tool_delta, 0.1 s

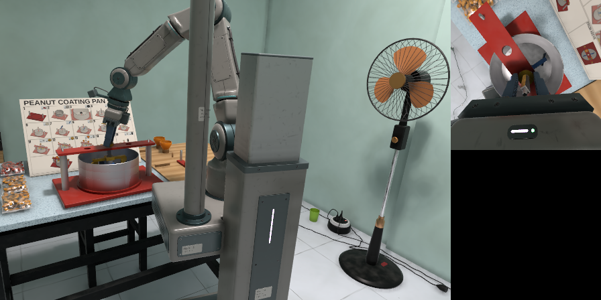R -381 321 1071, -25 97 -2, -9 0 100, 33. Base. Camera 489, 2 29 96, 100 -7 0

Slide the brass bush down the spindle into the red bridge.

R500500501500500500467 B500500500
